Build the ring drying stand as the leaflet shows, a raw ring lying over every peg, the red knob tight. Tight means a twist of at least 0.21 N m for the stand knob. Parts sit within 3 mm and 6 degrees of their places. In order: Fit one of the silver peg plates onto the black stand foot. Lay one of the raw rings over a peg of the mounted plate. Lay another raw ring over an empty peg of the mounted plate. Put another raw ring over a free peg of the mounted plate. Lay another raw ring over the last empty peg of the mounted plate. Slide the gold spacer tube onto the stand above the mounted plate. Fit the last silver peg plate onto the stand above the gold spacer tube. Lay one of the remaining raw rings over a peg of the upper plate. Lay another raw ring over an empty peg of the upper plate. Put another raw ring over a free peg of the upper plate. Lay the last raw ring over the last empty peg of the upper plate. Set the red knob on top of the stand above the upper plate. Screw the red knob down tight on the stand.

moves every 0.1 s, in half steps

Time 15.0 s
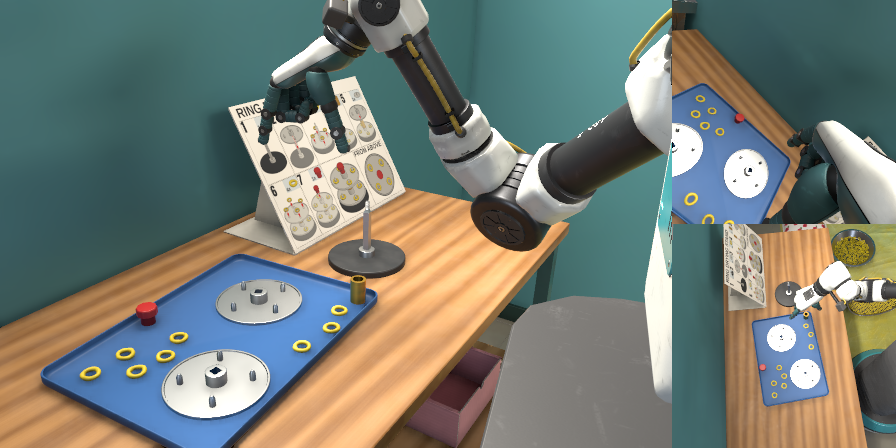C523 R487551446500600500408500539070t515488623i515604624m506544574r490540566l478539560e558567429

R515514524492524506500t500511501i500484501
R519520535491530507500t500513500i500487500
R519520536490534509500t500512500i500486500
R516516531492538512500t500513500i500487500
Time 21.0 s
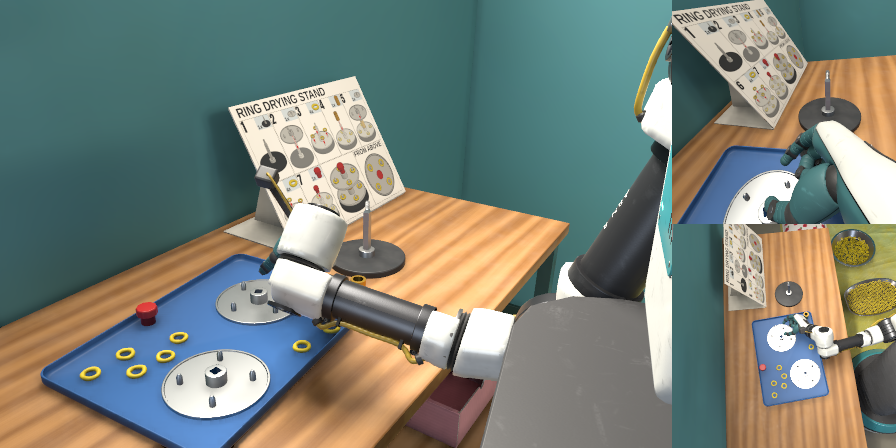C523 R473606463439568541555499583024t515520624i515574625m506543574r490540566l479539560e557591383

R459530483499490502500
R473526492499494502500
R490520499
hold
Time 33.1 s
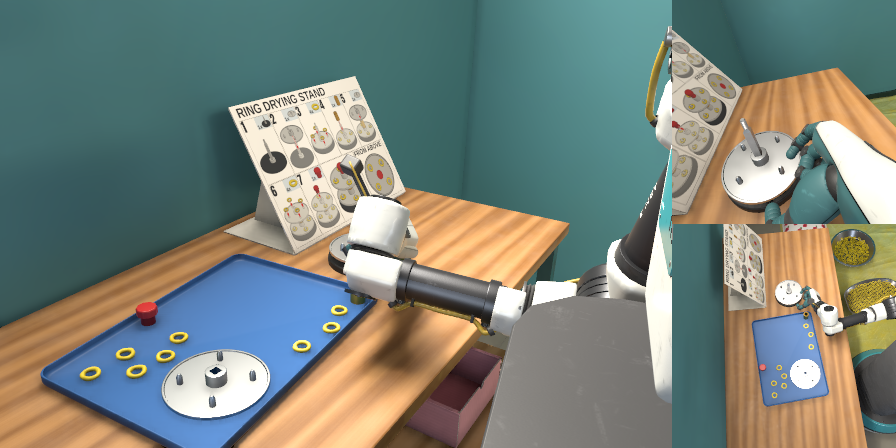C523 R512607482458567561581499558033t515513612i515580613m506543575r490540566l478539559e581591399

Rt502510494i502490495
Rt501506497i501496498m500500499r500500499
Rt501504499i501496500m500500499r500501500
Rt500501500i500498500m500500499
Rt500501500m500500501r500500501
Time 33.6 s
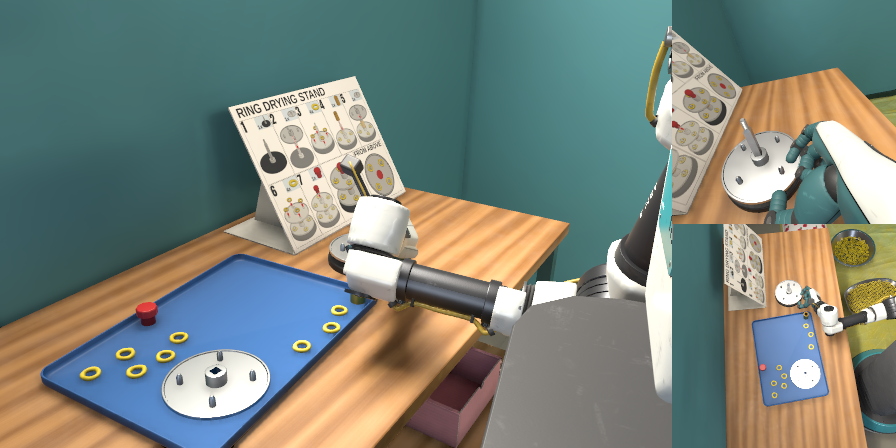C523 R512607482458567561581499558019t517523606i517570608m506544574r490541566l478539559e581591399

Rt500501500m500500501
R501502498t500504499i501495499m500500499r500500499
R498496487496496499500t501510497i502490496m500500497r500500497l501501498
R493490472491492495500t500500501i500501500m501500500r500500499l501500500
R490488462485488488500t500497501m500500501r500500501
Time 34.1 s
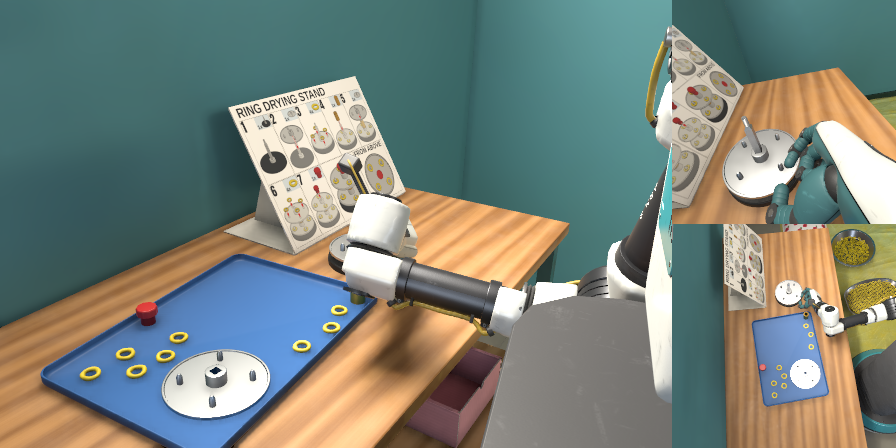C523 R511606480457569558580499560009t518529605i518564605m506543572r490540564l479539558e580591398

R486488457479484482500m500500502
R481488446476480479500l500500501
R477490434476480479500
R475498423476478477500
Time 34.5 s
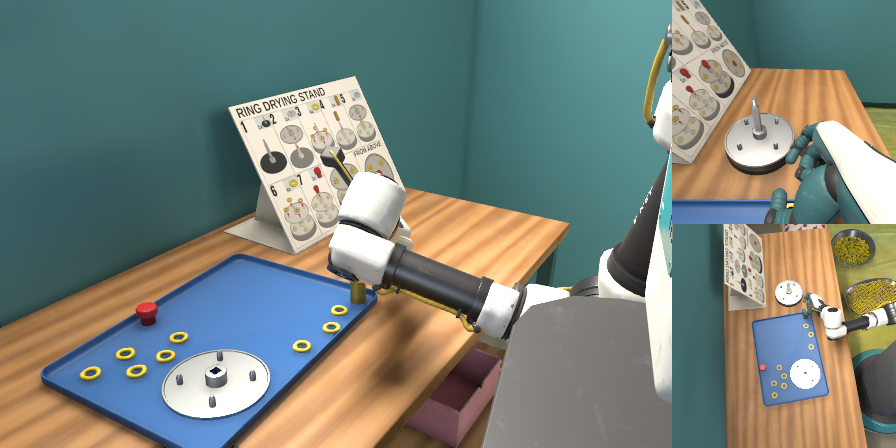C523 R507604469461582542572499569018t517524606i517570607m506543574r490540566l479539560e575592394

R473508422476480477500
R473522422477478475500
R473532427478480473500
R475538434480480474500
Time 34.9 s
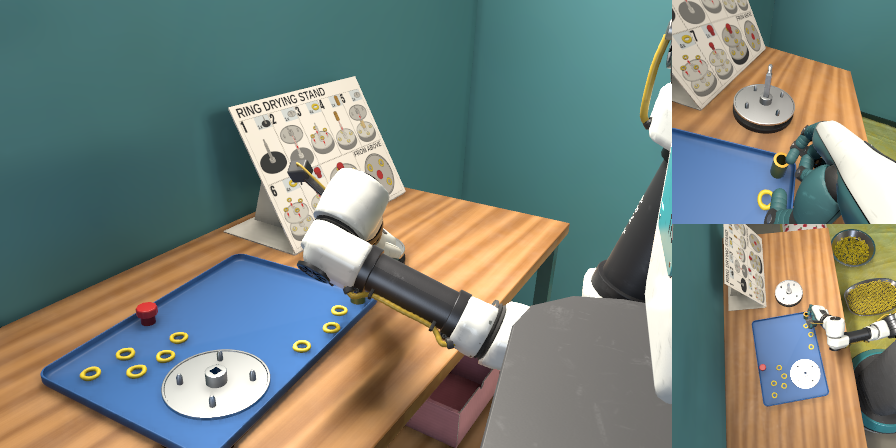C523 R502608453471593524561499579018t517524606i517570607m506543574r490540566l479539560e566593383

R478540443481480476500
R482538455484484479500
R485534465486488485500
R487532478493492491500
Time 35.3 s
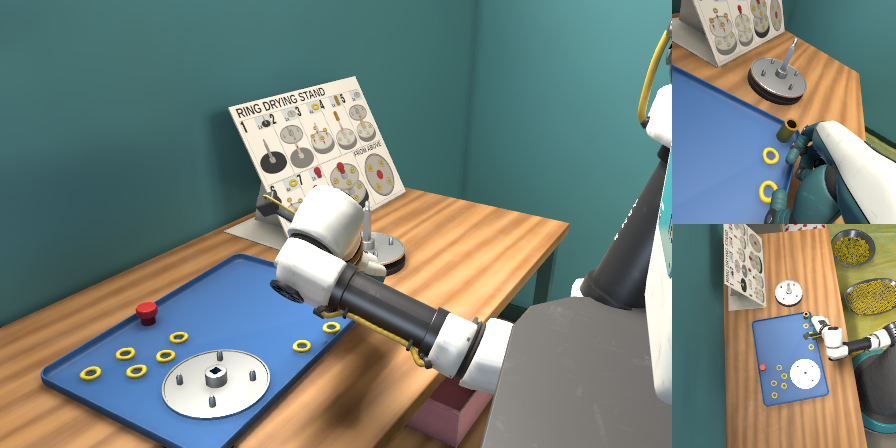C523 R498615443483598511552500585018t517524606i517570607m506543574r490540566l479539560e559593376

R488532487495494496500
R493524495499498497500
R499512497
hold
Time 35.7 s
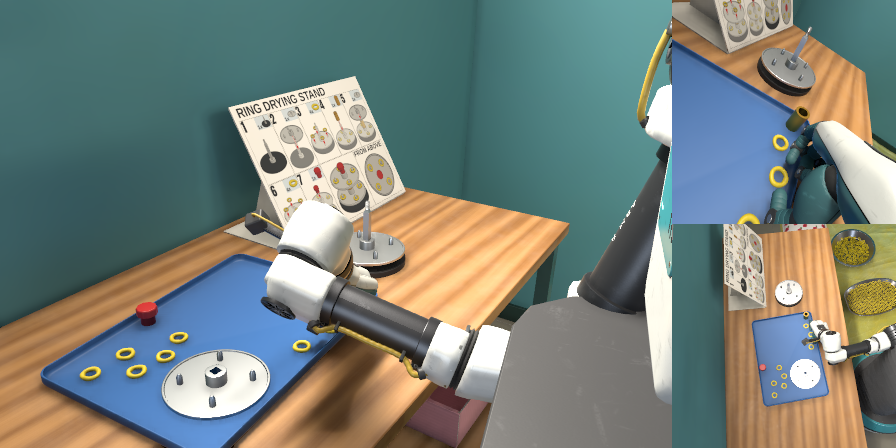C523 R496619441485599509550500586018t517524606i517570607m506543574r490540566l479539560e558592375

hold
hold
R506514508
R509526512
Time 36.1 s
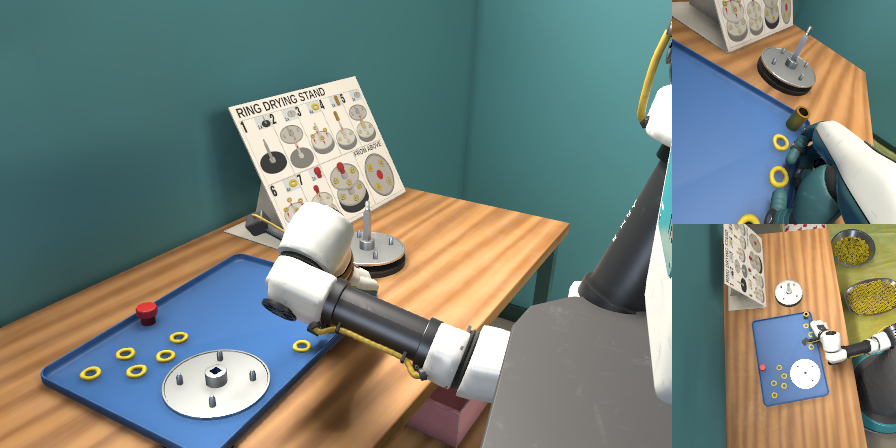C523 R496620441485598509551500586018t517524606i517570607m506543574r490540566l479539560e558592375

R509532512
R506528506
hold
R504508501
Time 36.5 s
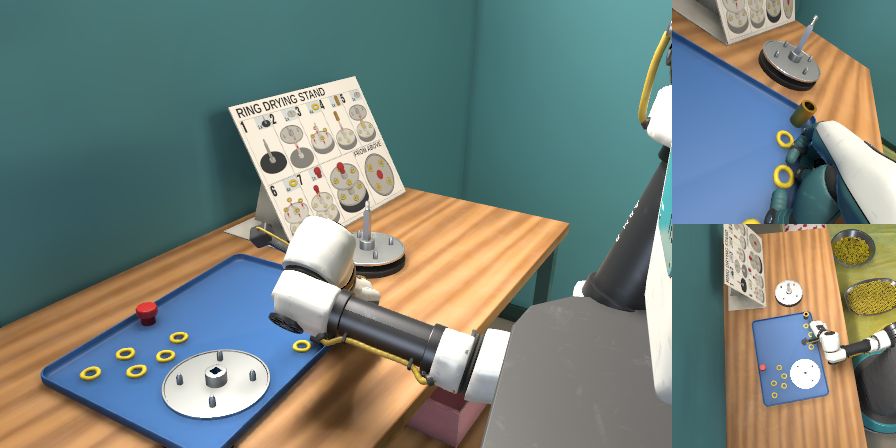C523 R497624442485598509550500586018t517524606i517570607m506543574r490540566l479539560e560593376

hold
hold
Rt500505500i500495500
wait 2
Ri500495500
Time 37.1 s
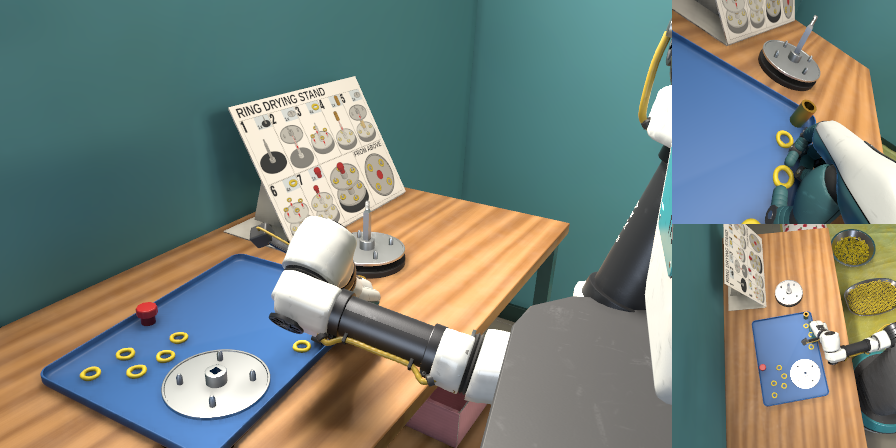C523 R497624442485598509550500586013t517527606i517566608m506543574r490540566l479539560e560593376

Rt500498500i500499500
Rt500500499i501498499m500500499r500500499l500500499
Rt500502498i501497498m500500497r500500497l500500497
Rt500503499i501496499l501500497
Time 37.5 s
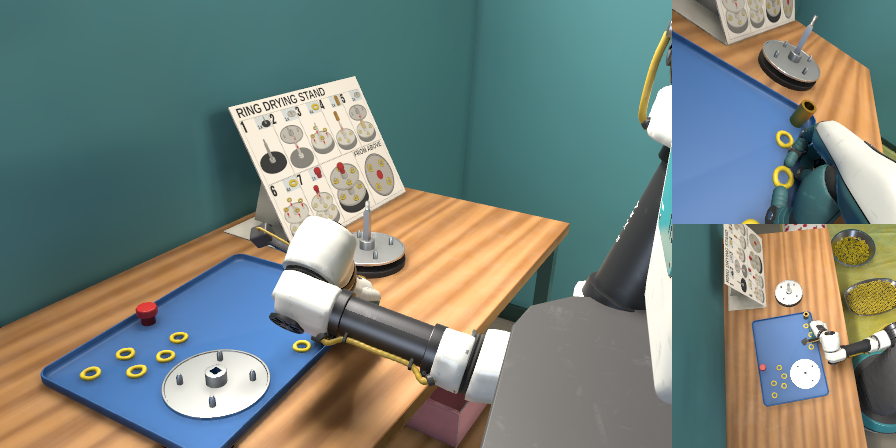C523 R497624442485598509550500586012t518527606i518565607m506543573r490540565l479539559e560593376

R503492503t500503499m500500497r500500497
R505476510499502502500i500496499m500500497r500500497l501501497
R511458529499504502500m500500497
R521446554500506500500m500500497r500500497
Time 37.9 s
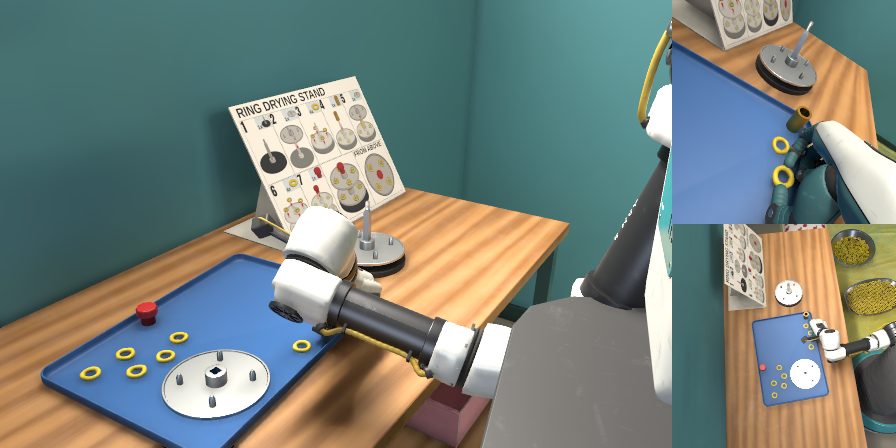C523 R498620444485598509552500586011t518528606i518565608m506544569r490540561l479540555e560593378

R530444577500508500500t499501500i500497499m500500497r500501498l500501498
R537446592500510500500t499500500l500501499
R542456602500510500500m500501500
R544466609500510500500m500500501l500500501
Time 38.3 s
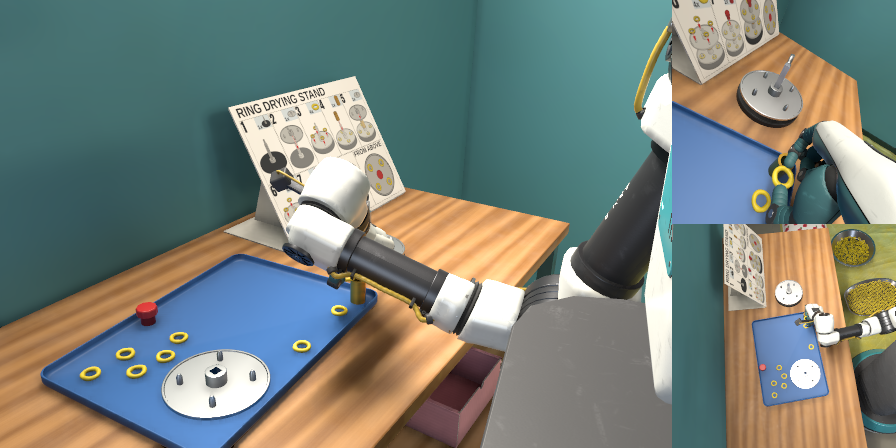C523 R504610460485598510556500583011t518528607i518564608m506544566r490541559l479541554e563590395

R544482609500510500500r500500501
R542498608500512500500
R541512600500512500500
R535520585500510500500
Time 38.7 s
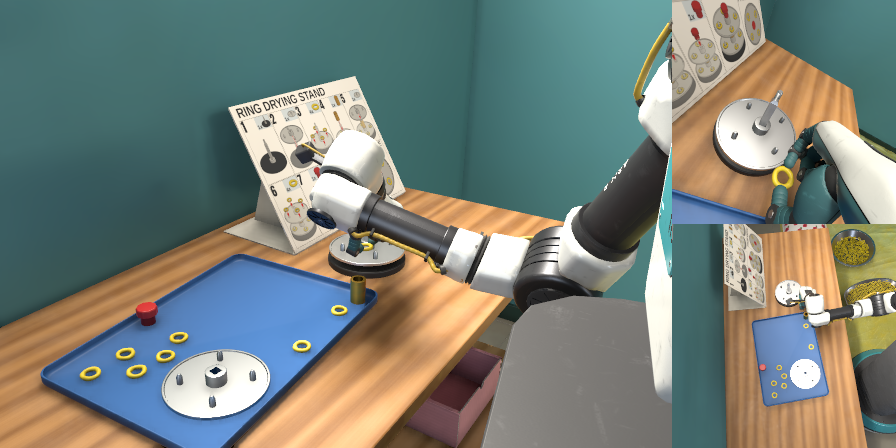C523 R512608481486598510562500578011t518527607i518564608m506544568r490541560l479541554e568584412

R528526563500506500500t500502499
R519530543500504500500t500503499i501496499r500500499
R511526523t500504498m500500499l500500499
R505516510i501495498m500501498r499501498
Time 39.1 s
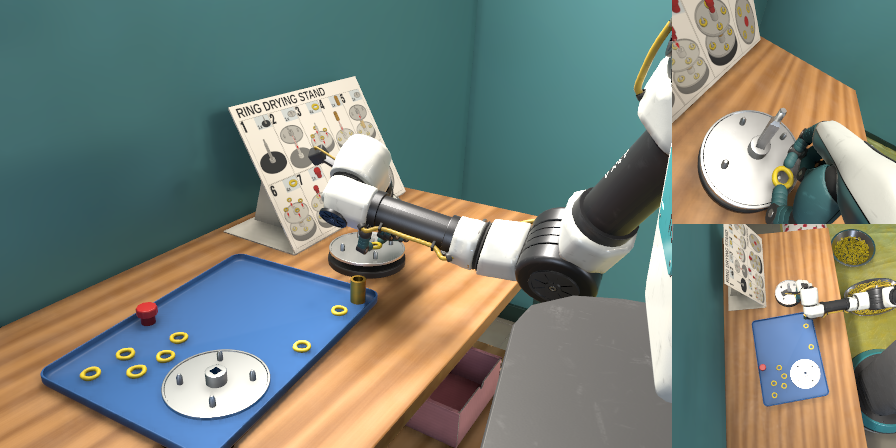C523 R516613490487599510565501576011t518528607i518564608m506544567r490541560l479541554e570581417

Rt499502499i500497499
Rm500501500r500501500
Rm500500501r500500501
Rl501500501
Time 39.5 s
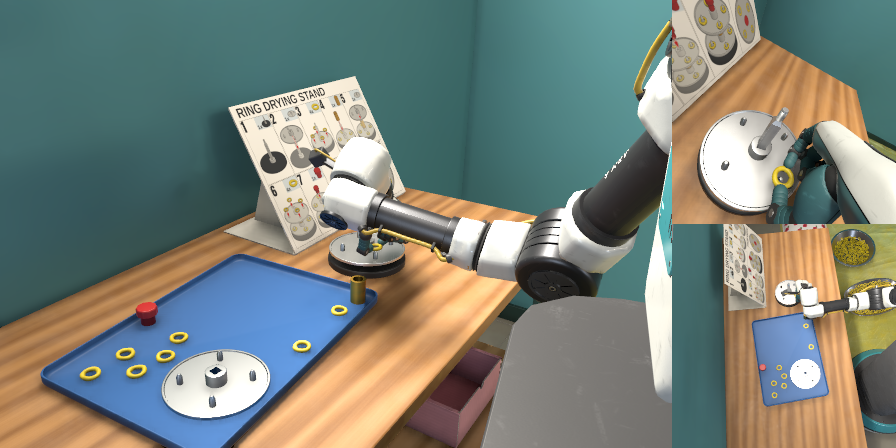C523 R516614490487599511565500576011t517528607i518564608m506545566r490542559l478541554e570581417

hold
R503502499
hold
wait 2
R503512503
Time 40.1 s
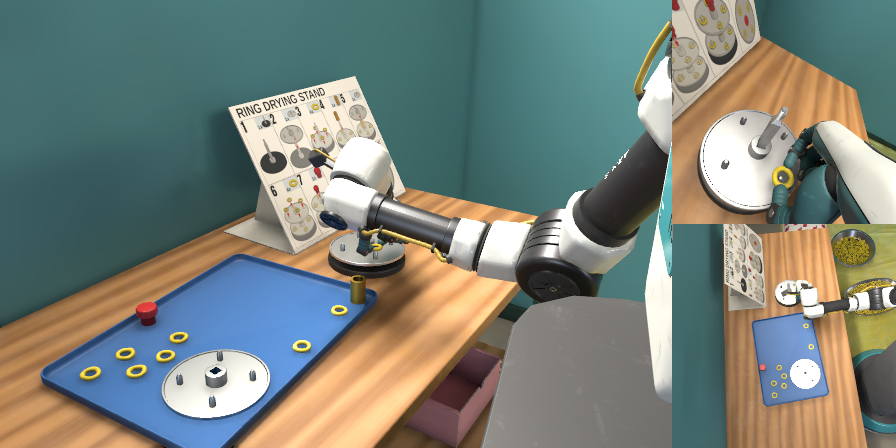C523 R516614490487599511565500576011t517528607i518564608m506544567r490542560l479541554e570581417

R505522504502500501500
R503526503
R504524501
R502516501
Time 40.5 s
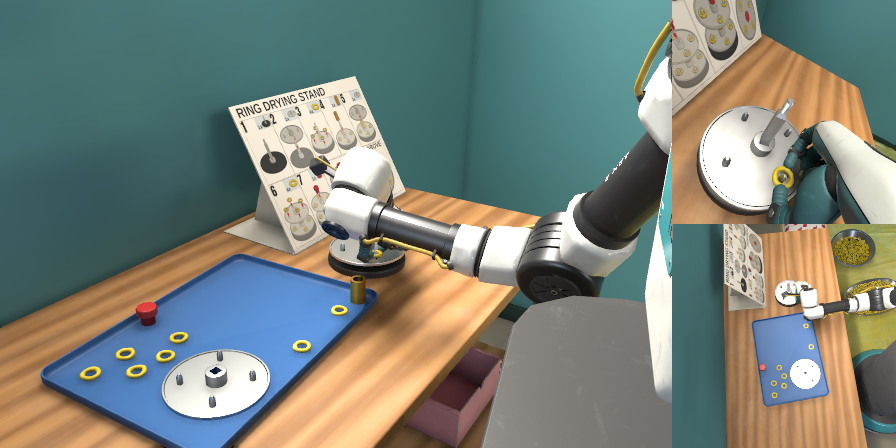C523 R516617491487598512565500576011t517528607i518564608m506544567r490542560l479541554e570582416

hold
hold
hold
Rt500501499i500498499
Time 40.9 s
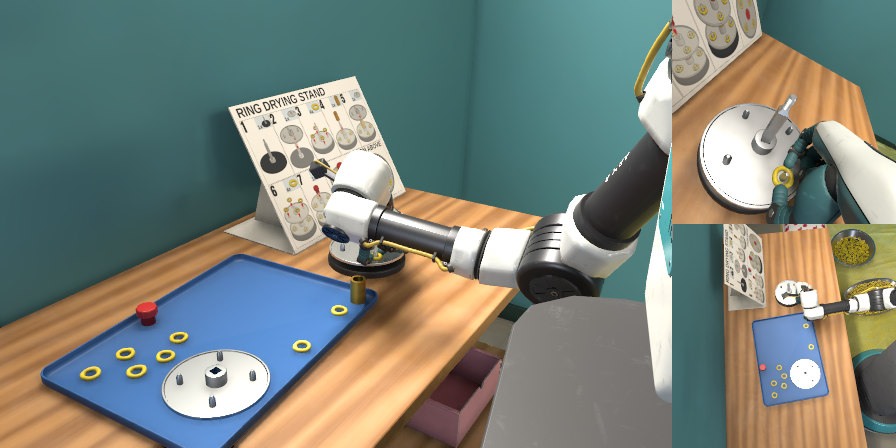C523 R516618490487598512565500576011t517528607i518564608m506544567r490542560l479541554e570582415

Rt499500500i500499500
Rt500498500i500502500
Rt499495501i499504500
Rt500494502i500505500
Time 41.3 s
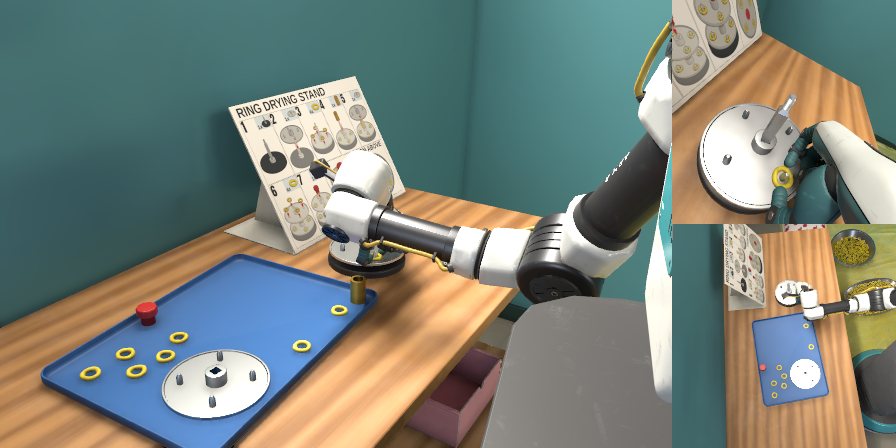C523 R516618490487598512565500576015t517525607i517567608m506544567r490542560l479541554e570582416

Rt500497500i500505500m500500502r500499502l500499501
Rt500499499m500499503r500500502l500500502
Rt500500498r500500502l500500502
R500496500500496500500r500500501l500500501
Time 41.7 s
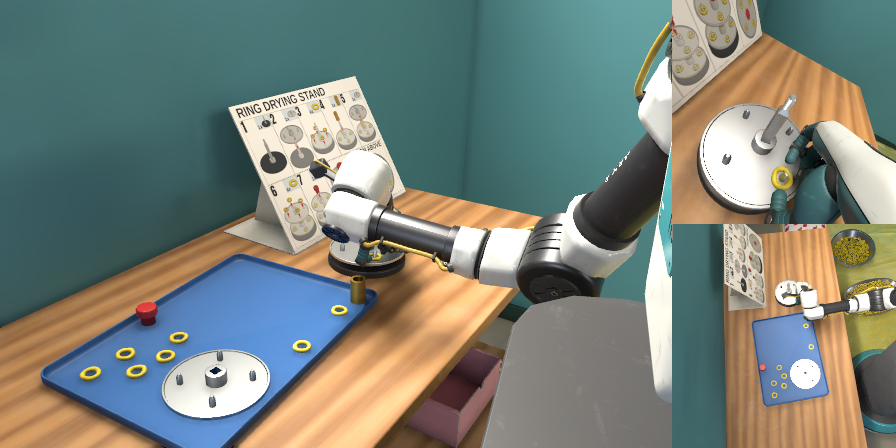C523 R516618491487598512565500576019t517523607i517571608m506543570r490541562l478540556e570582416

R497486497498490499500m500500503r500500502l500500501
R489478490498480499500m500500503r500499503l500500502
R475480480499474497500t500501500m500500503
R465486473499468497500i500499499m500500502
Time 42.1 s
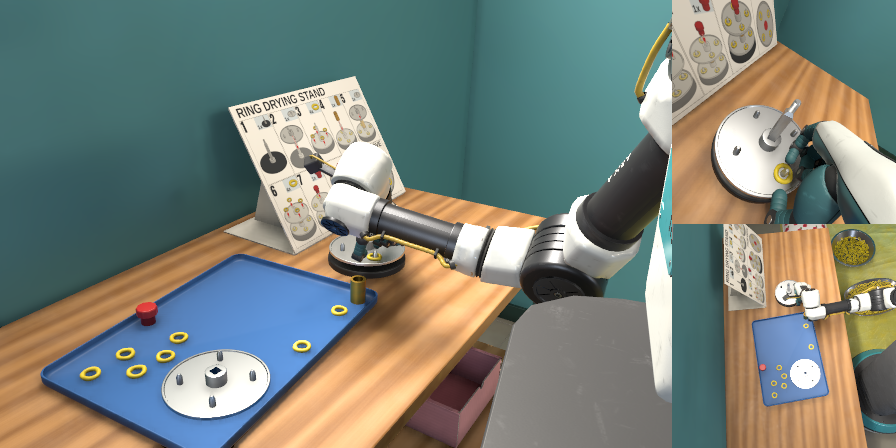C523 R512614488486599509554500584019t517523606i517571608m506543573r490541565l478540558e571582415

R461492471499464497500r500500501l500499501
R460498469499460497500m500500501
R453502464499460496500
R445504459499460496500l501499501
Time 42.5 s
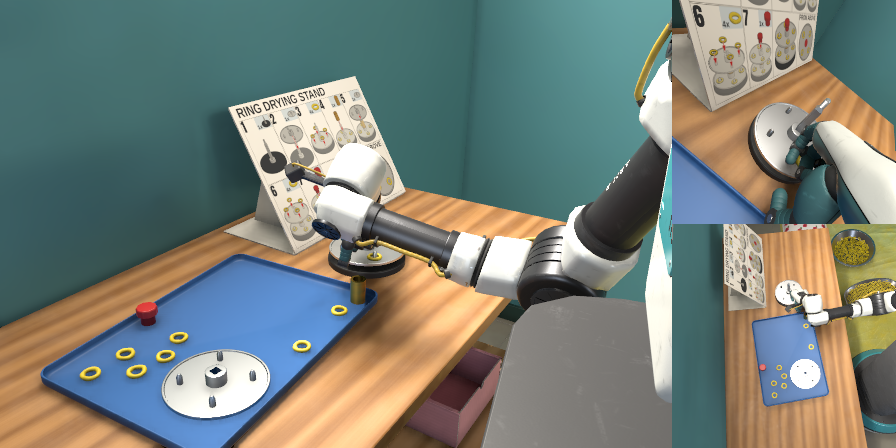C523 R503613481488599505531499595017t517524606i517570607m506543574r490541566l478539559e569584411

R442504456499462497500
R442504456499462497500
R442502456499462497500
R442502456499460497500
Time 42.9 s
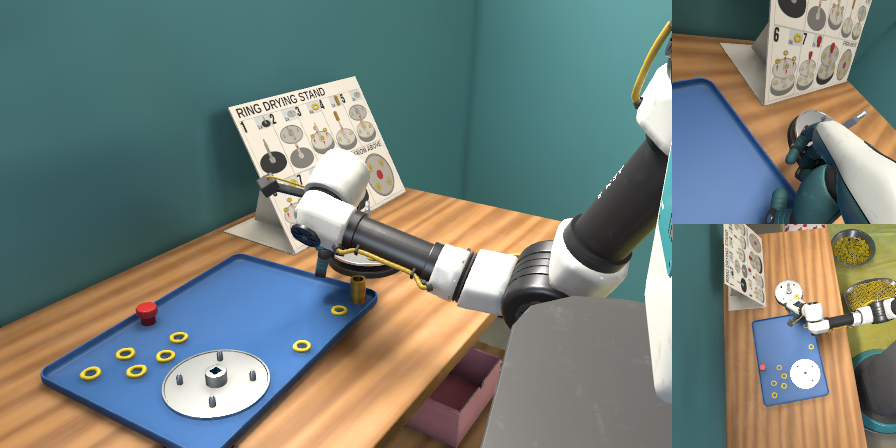C523 R491614472489599501505499600017t517524606i517570607m506543574r490541566l479539560e563586405

R442504456499460497500
R442504456499460497500
R442504456499462497500
R445504457501462498500
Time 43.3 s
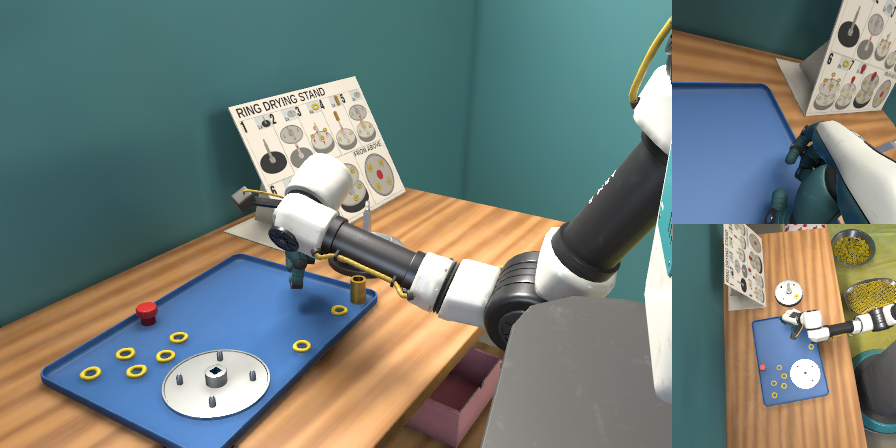C523 R479614464492600498479500598017t517524606i517570607m506543574r490541566l479539560e557587399

R445504457501460498500
R445502459503460497500
R445502459503460497500
R445502459503462499500
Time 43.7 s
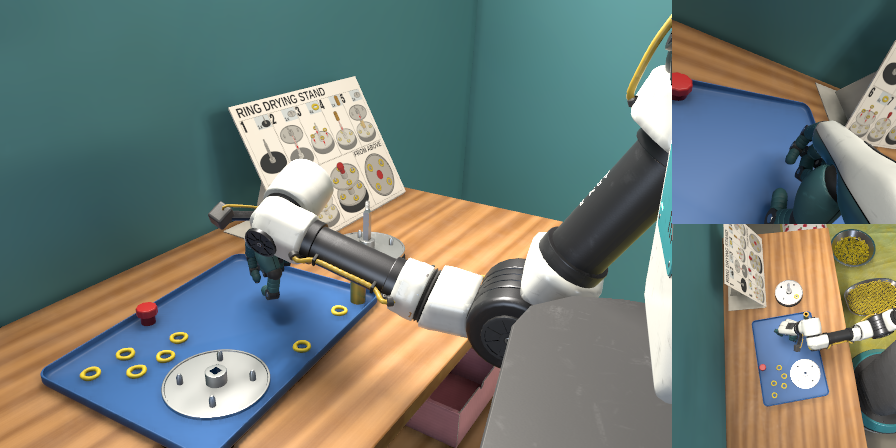C523 R468614455495600498454499589017t517524606i517570607m506543574r490541566l479539560e550586394

R447502458501462498500
R447504458501462498500
R445504457501460498500
R447504458503462499500
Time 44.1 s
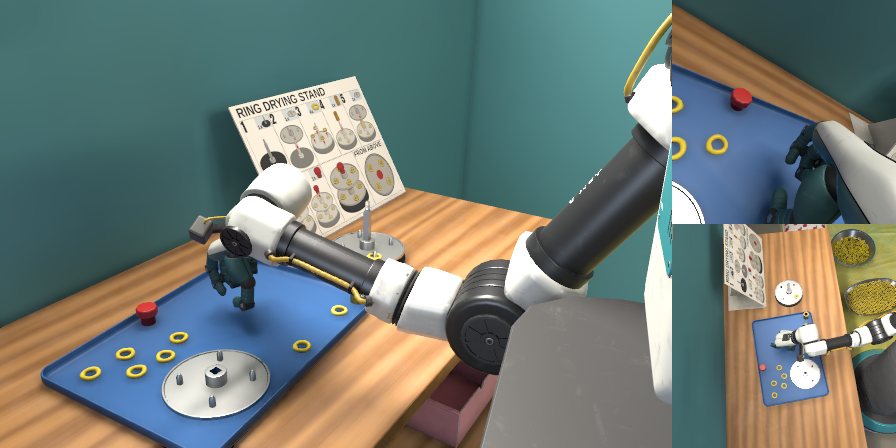C523 R457615447497600498433500574017t517524606i517570607m506543574r490541566l479539560e544584390

R448502460503460497500
R455502465503462497500
R465502473501462498500
R473506475501468498500
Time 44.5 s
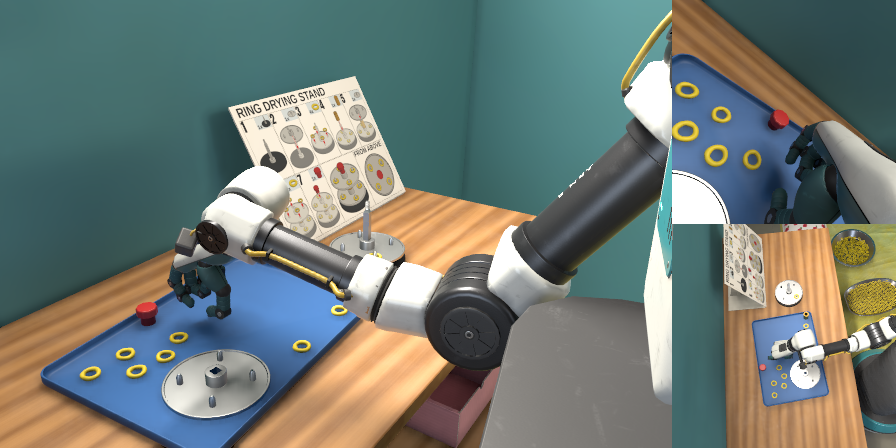C523 R449615441500600499416500554017t517524606i517570607m506543574r490541566l479539560e538582389

R473508475500474500500
R473514473500482500500
R476518477500488500500
R486518485502492501500
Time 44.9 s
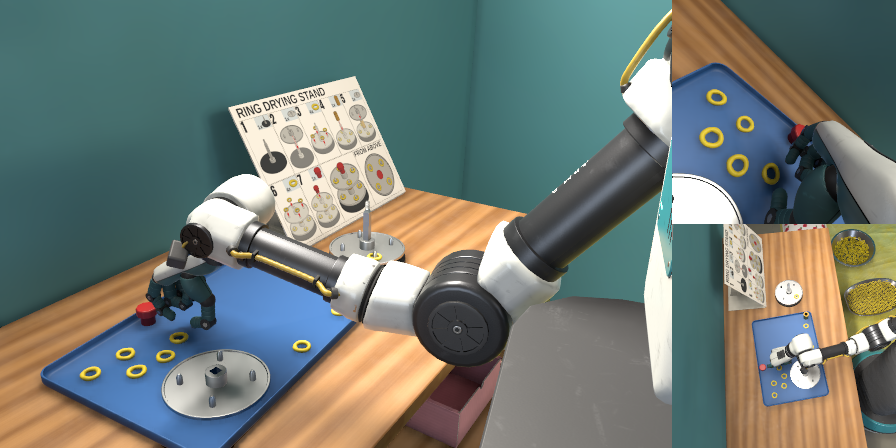C523 R443618436501600500410501544017t517524606i517570607m506543574r490541566l479539560e535580387

R494512494
R503504499500498500500
R504502501
hold
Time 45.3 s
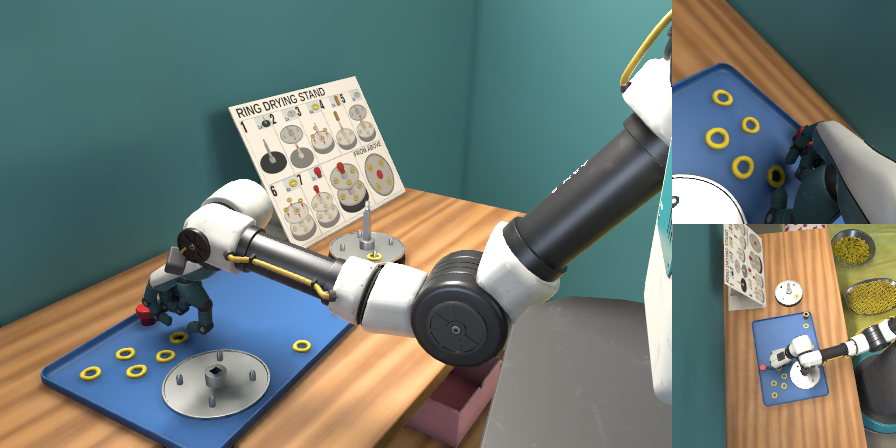C523 R443619435501600500410501543017t517524606i517570607m506543574r490541566l479539560e534579387

R501504503
R498514506499500502500
R495524507
R495530507
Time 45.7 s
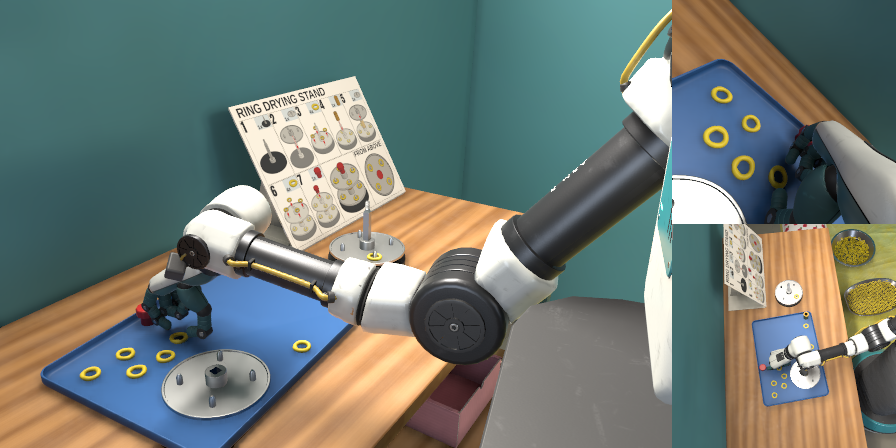C523 R442622436500600500410500543017t517524606i517570607m506543574r490541566l479539560e534579388

R499526504
R501516503
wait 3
R504502501
R504504501
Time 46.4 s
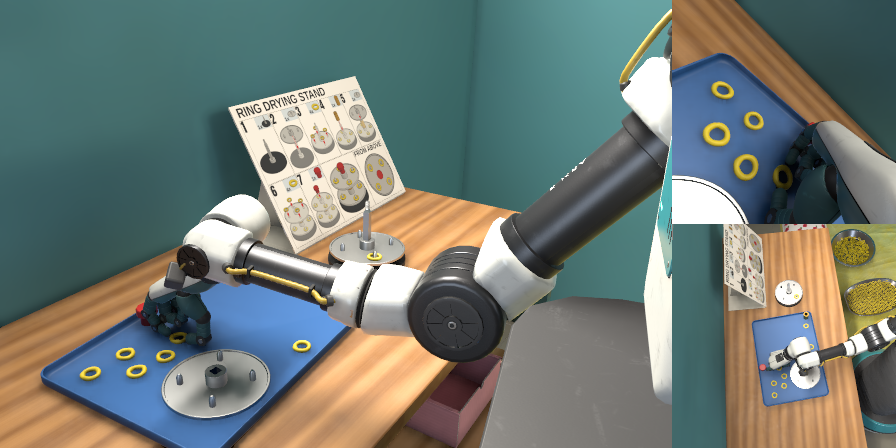C523 R441624437500600500410500543017t517524606i517570607m506543574r490541566l479539560e533579388

hold
hold
Ri499501501
Rt500505500i500496501
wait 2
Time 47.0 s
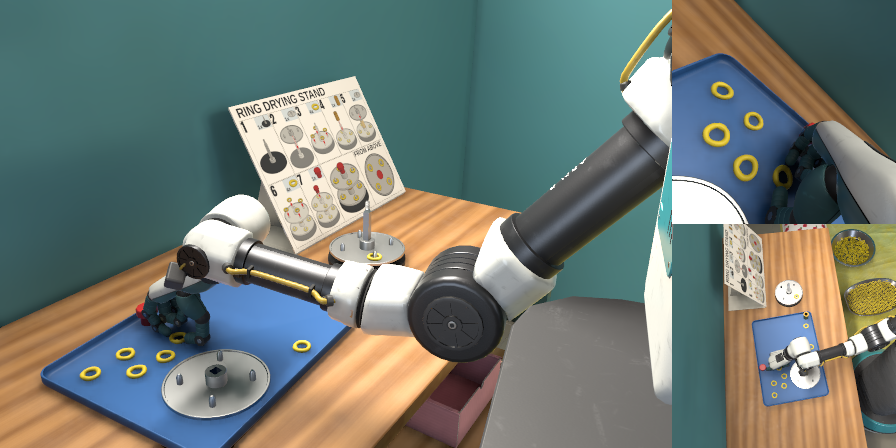C523 R441624437500600500410500543013t517527606i517568608m506543574r490541566l479539560e533579388

R504504499i500495500
Rt500501500i500495500
Rt500497500i500499500
Rt500500499i500499499l500500499
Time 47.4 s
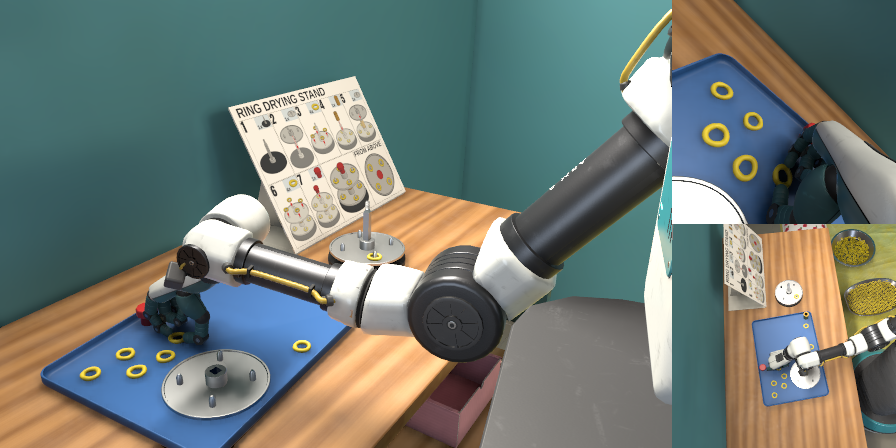C523 R441624437500600500410500543011t517528606i517565608m506543574r490541566l479539560e533579388

Rt500502498i500498498m500500497r500500497l500500497
R504500499t501504499i501496499l501500497
R504484499m500500497r500500497
R504462501m500500497r500500497l501501497
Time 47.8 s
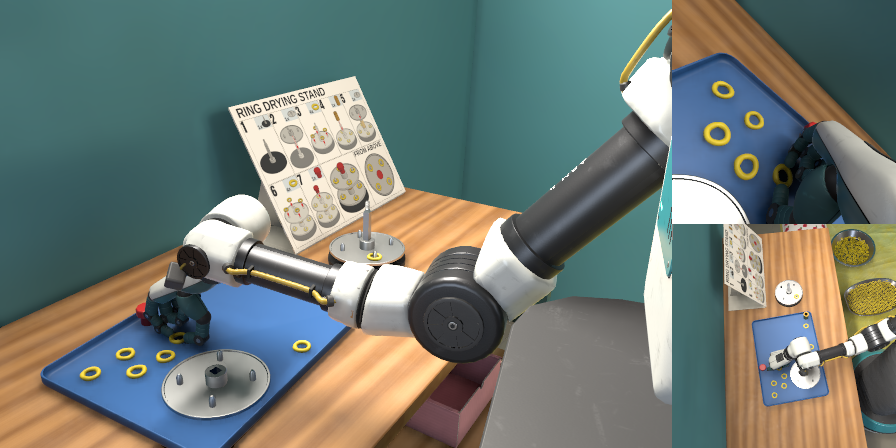C523 R441624436500600500410500543010t517529606i518564607m506543571r490540563l479539557e534579388

R501432503t500503499i500496499m500500497
R504410506t500504499m500500497r500500497
R515402524500498500500m500500497r500500497l500501498
R530410547499496497500
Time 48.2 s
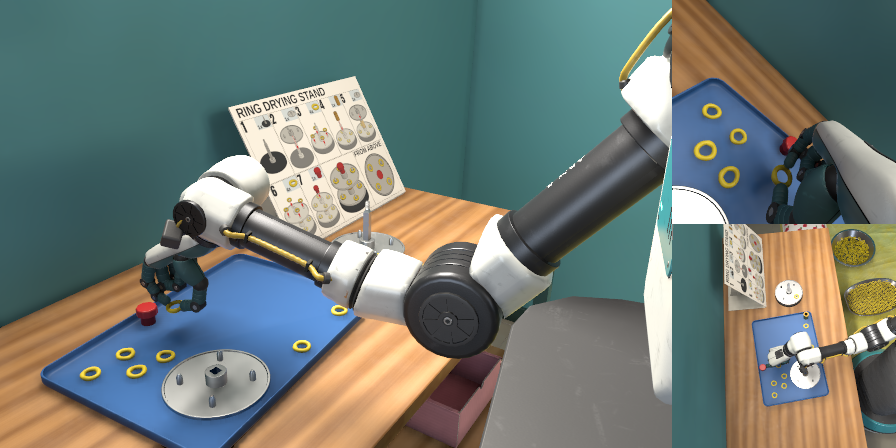C523 R442608437500600500409500542010t518529606i518564608m506543567r490540560l479540554e532577389

R546434574498492493500i501495498m500500497r500501498
R559462591498490493500m500501498l500501499
R569484599496490492500
R570486600498492495500
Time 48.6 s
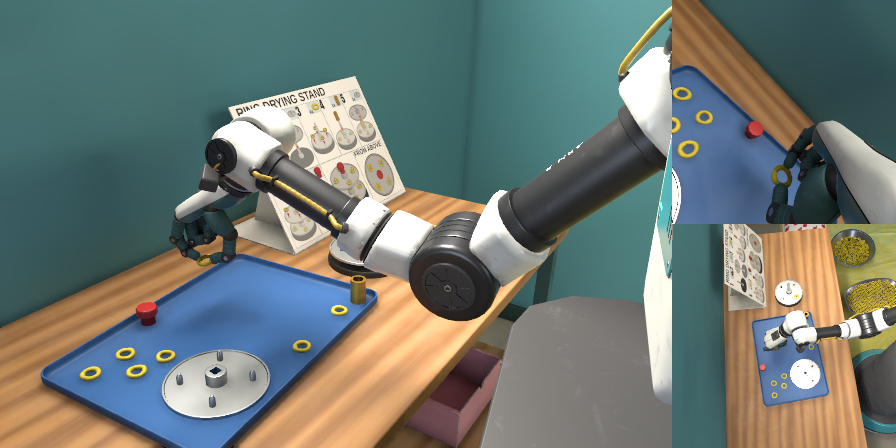C523 R452599453504600499407504537010t518529607i518564608m506544565r490541558l479541552e537575404

R571488598497492497500r499501499
R576488597499492497500
R578492596497494497500
R580492592498494499500
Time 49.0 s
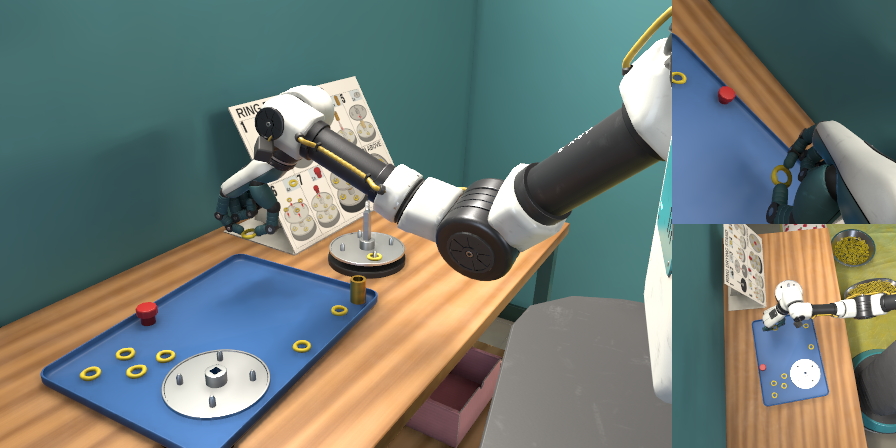C523 R466596471507600498406507532010t518529607i518564608m506544565r490542557l478541552e547571420

R582492591
R585492590499496502500
R585492588499496502500
R585494588499496502500
